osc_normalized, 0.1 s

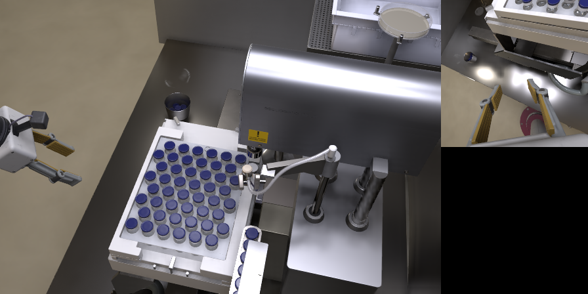R 423 -92 361, 51 1 -86, -19 -97 -13, 61. Camera 381 -735 1128, 34 53 -78, 85 -53 1

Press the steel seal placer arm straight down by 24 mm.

[0.037, -0.086, 0.118, -0.022, -0.056, -0.033, 0.70]
